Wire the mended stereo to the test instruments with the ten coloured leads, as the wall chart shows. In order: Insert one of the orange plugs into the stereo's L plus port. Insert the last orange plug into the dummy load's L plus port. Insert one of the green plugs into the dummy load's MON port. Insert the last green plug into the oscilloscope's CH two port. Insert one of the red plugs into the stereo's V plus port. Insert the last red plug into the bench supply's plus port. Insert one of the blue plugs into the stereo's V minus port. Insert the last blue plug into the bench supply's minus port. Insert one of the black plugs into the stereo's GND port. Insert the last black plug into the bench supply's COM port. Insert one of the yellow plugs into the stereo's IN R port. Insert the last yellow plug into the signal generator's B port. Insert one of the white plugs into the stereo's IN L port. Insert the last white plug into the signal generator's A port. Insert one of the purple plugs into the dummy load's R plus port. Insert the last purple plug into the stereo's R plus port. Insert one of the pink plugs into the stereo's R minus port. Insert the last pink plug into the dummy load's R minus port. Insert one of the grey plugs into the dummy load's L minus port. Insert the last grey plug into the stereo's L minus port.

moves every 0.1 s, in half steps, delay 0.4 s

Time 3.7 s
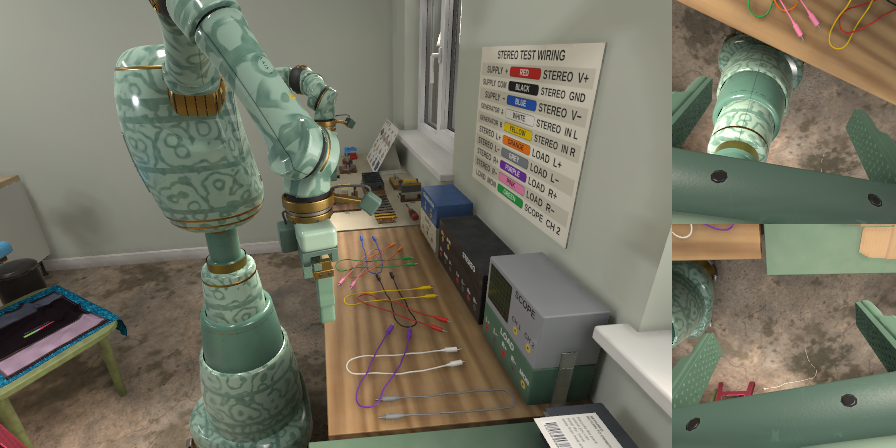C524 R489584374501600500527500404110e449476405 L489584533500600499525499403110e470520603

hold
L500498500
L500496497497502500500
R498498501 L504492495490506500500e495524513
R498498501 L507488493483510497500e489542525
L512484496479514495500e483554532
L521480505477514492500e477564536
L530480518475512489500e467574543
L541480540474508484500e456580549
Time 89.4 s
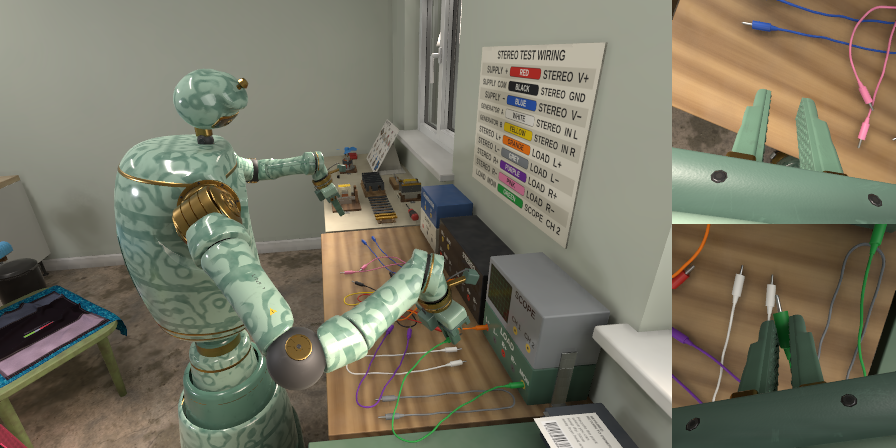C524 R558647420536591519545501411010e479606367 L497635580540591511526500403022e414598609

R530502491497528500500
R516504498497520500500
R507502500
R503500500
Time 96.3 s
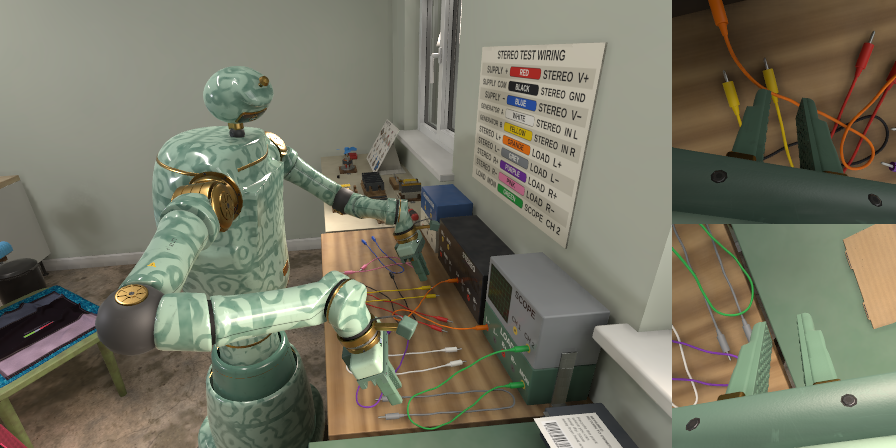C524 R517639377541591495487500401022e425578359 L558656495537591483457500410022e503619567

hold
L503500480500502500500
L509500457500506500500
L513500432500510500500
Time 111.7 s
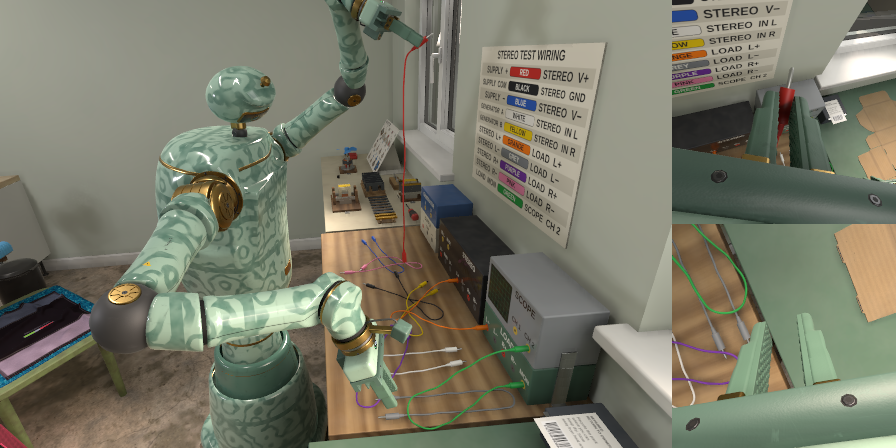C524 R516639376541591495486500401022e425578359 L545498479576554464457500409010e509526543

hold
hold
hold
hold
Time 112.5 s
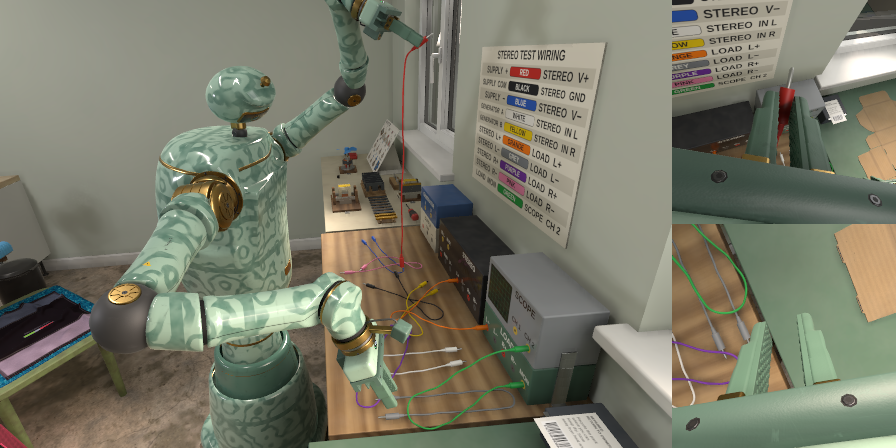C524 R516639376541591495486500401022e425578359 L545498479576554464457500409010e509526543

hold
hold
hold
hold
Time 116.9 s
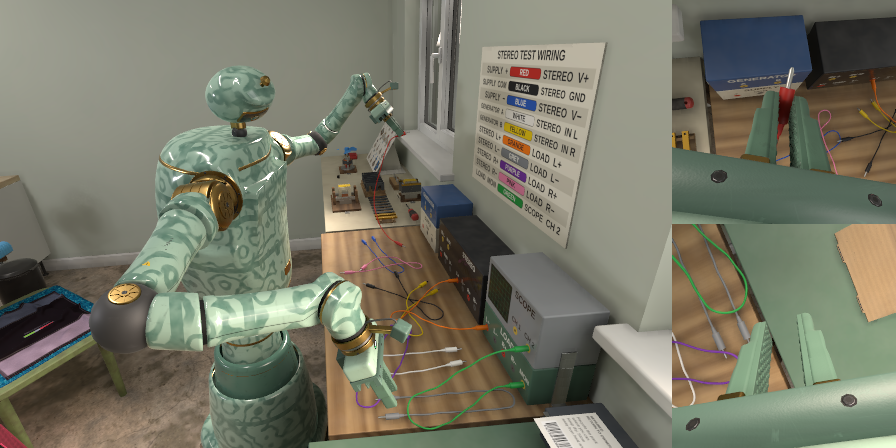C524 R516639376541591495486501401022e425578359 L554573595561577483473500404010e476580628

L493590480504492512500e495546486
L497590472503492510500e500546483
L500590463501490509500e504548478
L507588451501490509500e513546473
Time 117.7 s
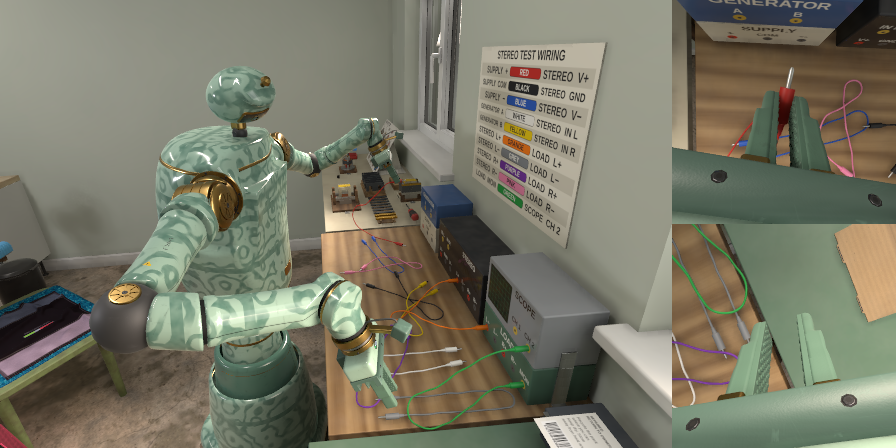C524 R516639376541591495486500401022e425578359 L551614589547588494487500401010e469600624

L521574423501492502500
L526576427501492502500
L531576433498492501500
L534572444498494501500
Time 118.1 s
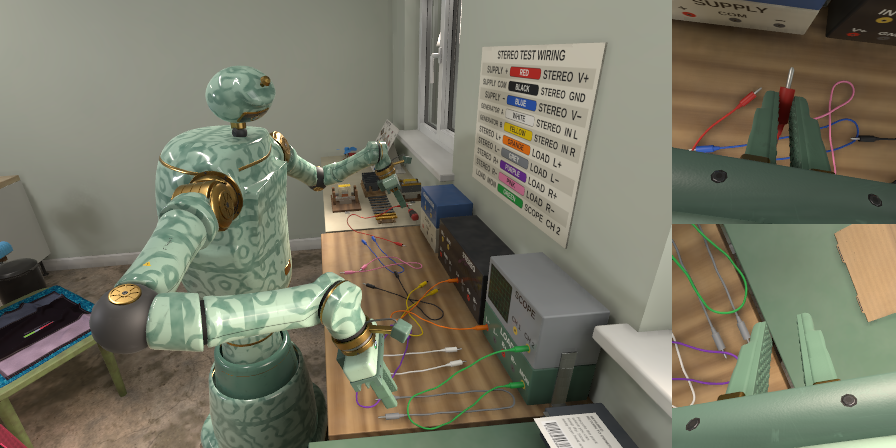C524 R516639376541591495486500401022e425578359 L554632574544590497493500400010e475612615

L532564455500496500500
L525550463500496500500
L516540464500496500500
L514536468500496500500
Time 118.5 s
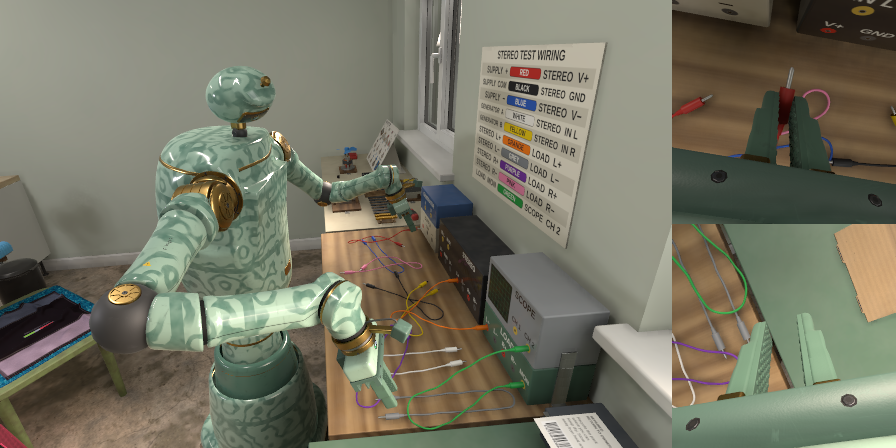C524 R516639376541591495486500401022e425578359 L561648559542591500499500400010e481623600

L516536471
L524538478498498501500
L525536487
L517522493
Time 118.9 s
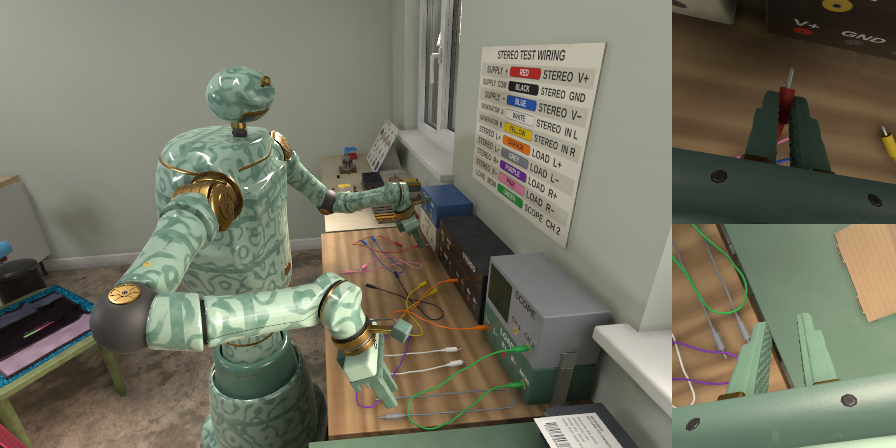C524 R516639376541591495486500401022e425578359 L566659550541591501502500400010e485627590

hold
hold
hold
L506498515499498506500
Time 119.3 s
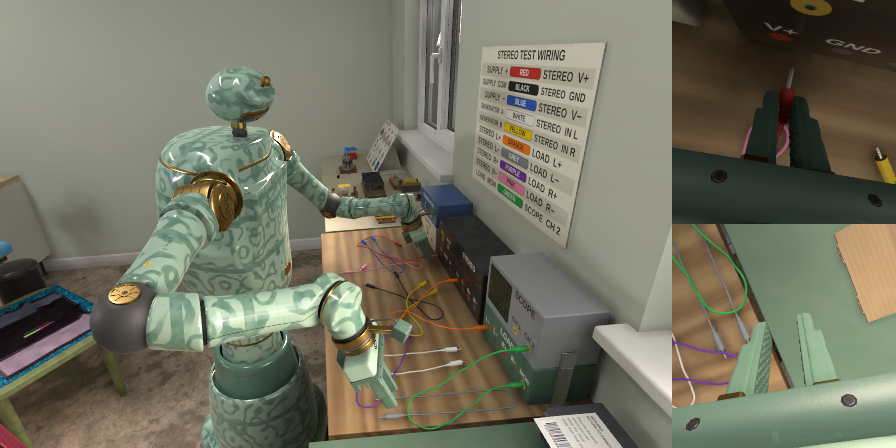C524 R516639376541591495486500401022e425578359 L571667546540591501504500400010e487629584

L513500528500498510500
L518500522500500507500
L519498509
L521498502
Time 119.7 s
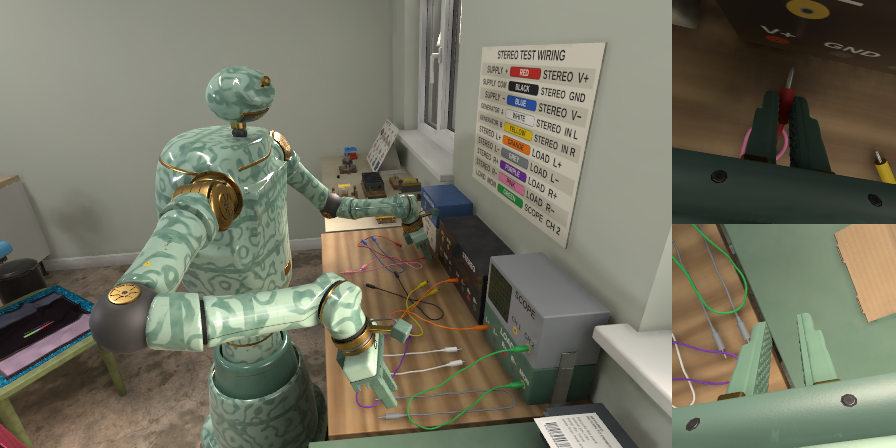C524 R516639376541591495486500401022e425578359 L571667546540591501504500400010e488629583

L526498501500500500500
L528500502
L533500501
L526500501
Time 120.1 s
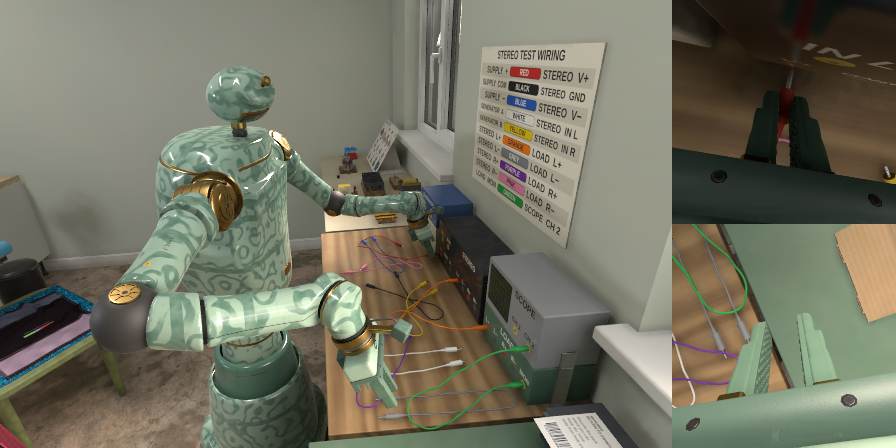C524 R516639376541591495486500401022e425578359 L575667550536593502504500400010e491626583

hold
L517500503
hold
L514500502
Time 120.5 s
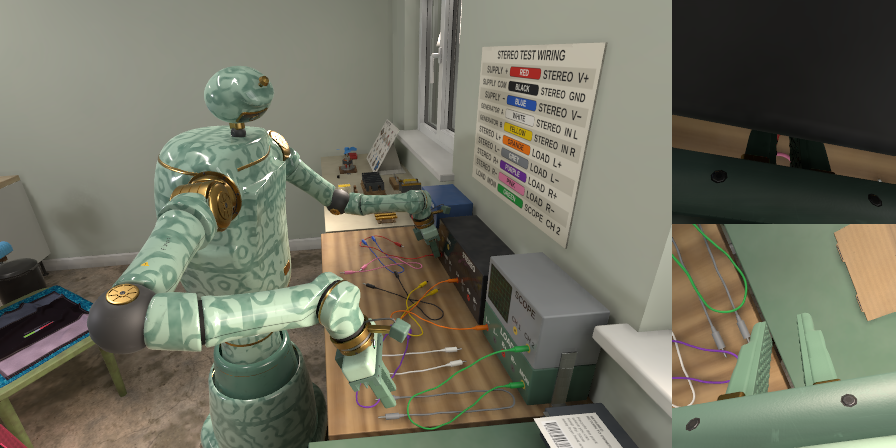C524 R516639376541591495486500401022e425578359 L580667550535594502504500400011e495624580

L506500501
L496500501
L494500499
hold
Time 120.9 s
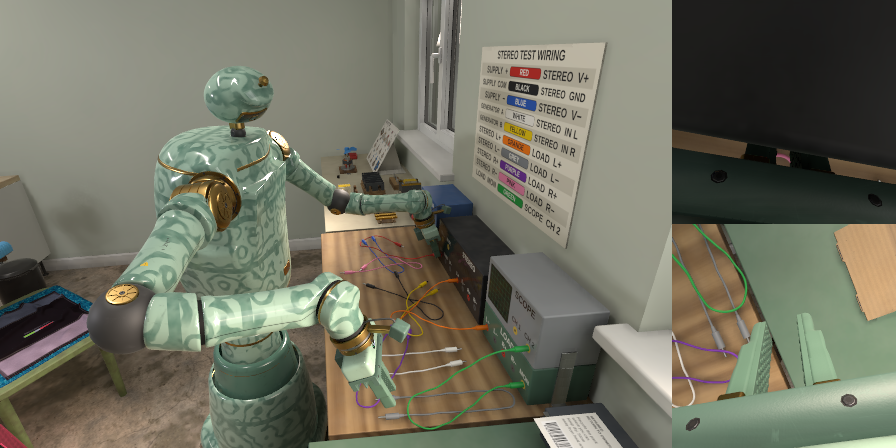C524 R516639376541591495486501401022e425578359 L580667550534594502504500400010e495624579

hold
L497498500
hold
hold
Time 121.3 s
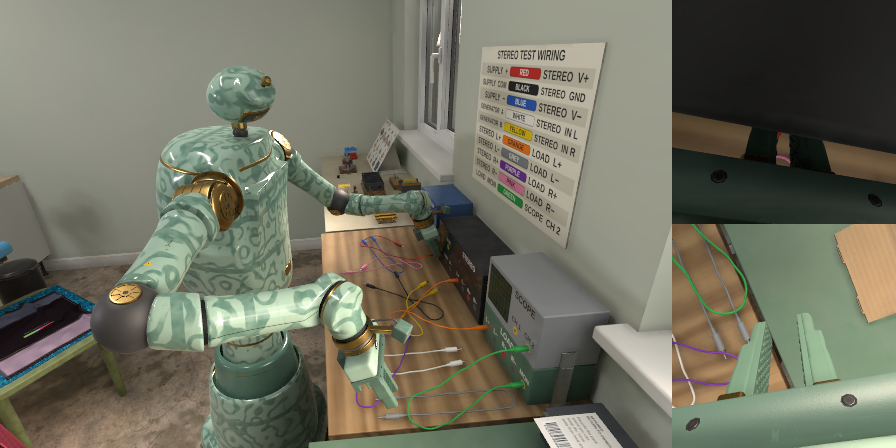C524 R517639376541591495486500401022e425578359 L579667550536593502504500400010e494625581

hold
L497498500500500500512
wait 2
L498500501
L496496501500502500500
L490486500500510500500
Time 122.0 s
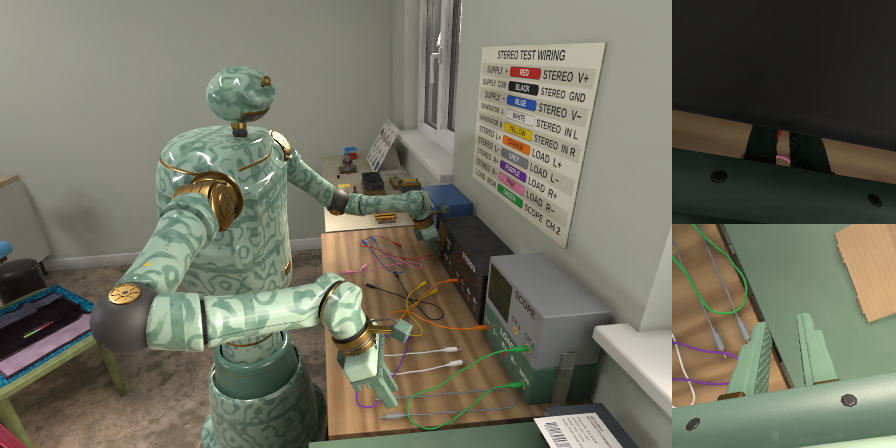C524 R517639376541591495486500401022e425578359 L579667550536593502504500400019e494625581

L481478501500520500500
L471472511500530500500
L464472528498536501500
L456482556498538501500
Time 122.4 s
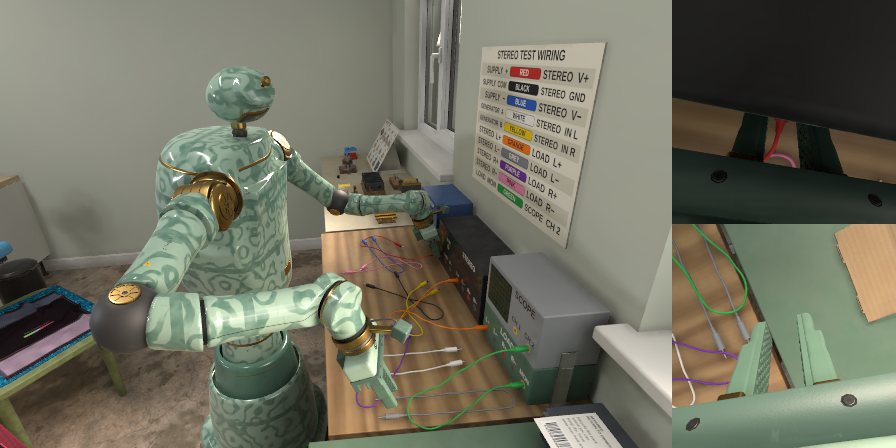C524 R516639376541591495486500401022e425578359 L579666550536593501503500400022e493625582

L450492578499538498500
L446496586498538497500
L445496588498540497500
L445498588497540500500
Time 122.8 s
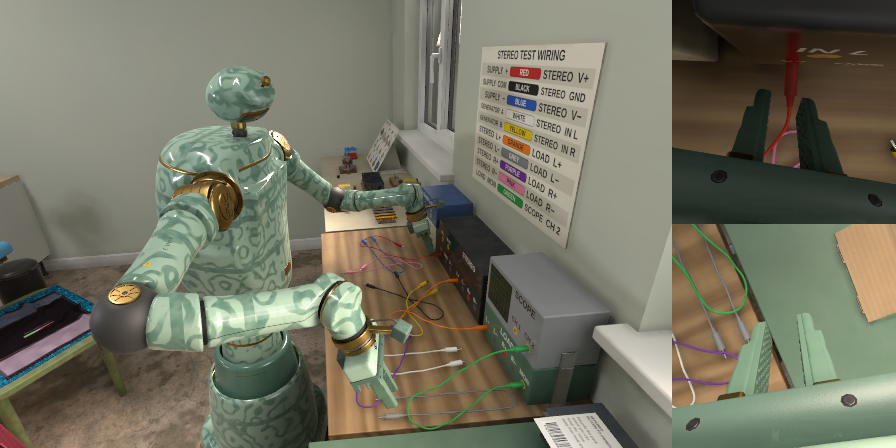C524 R516639376541591495486501401022e425578359 L572661554536593493480500402022e487623593

L447500584497538500500e440464560
L454504573499538498500
L462510557499540498500
L476522535498538501500
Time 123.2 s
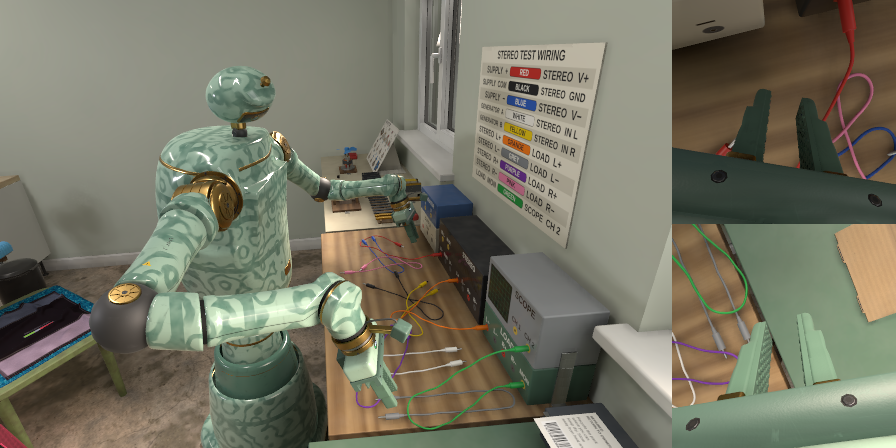C524 R516639376541591495486501401022e425578359 L561660572535592482453500412022e473617612

L486528515498534501500
L492524503500526500500
L497516500500518500500
hold
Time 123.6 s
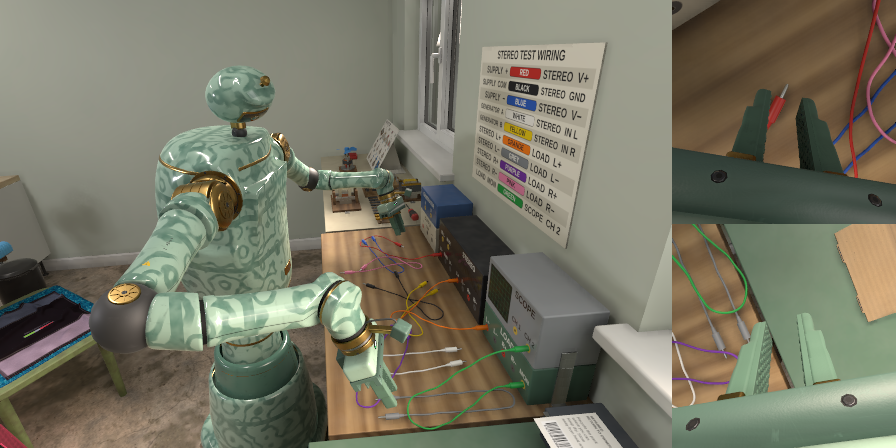C524 R516639376541591495486500401022e425578359 L552662587529591471430500429022e465612619

hold
hold
hold
hold
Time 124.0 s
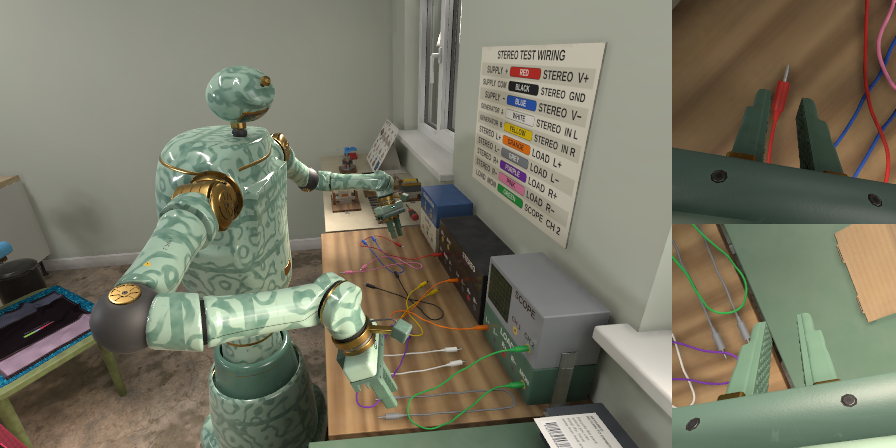C524 R516639376541591495486500401022e425578359 L550667587524591466419500442022e465613618

hold
L500498500
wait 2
L502516499
L504532495
L504536495
L500530497
L497518500
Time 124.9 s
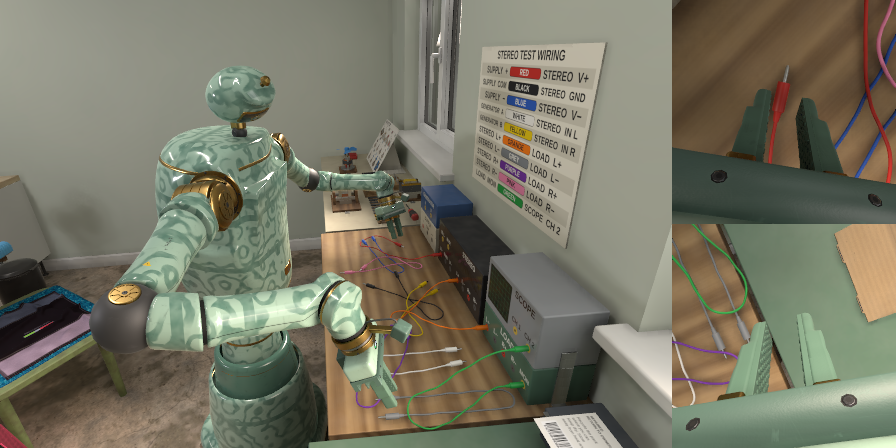C524 R516639376541591495486500401022e425578359 L551667587524591466419500442022e466613617

hold
hold
hold
L500498500501500502477
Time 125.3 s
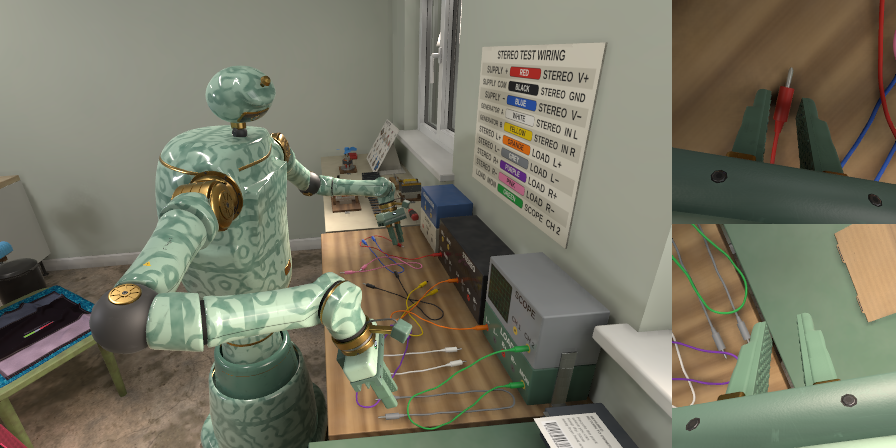C524 R516639376541591495486500401022e425578359 L551674587524591466419500442022e466617615

hold
hold
hold
hold
hold
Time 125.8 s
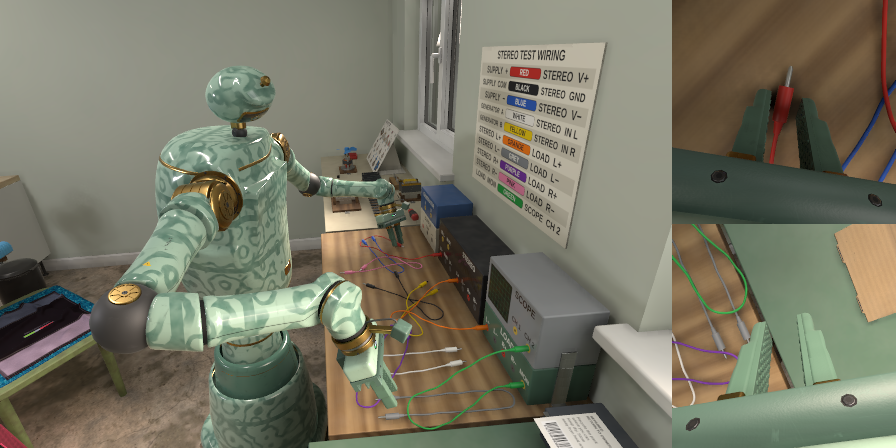C524 R516639376541591495486500401022e425578359 L551674587523591467419500442014e466617614

L500478503500492497500
L500456507500484497500
L501440512500474500500e489476523
L506436518500466500500
L515456528500462500500
L521482536500460500500
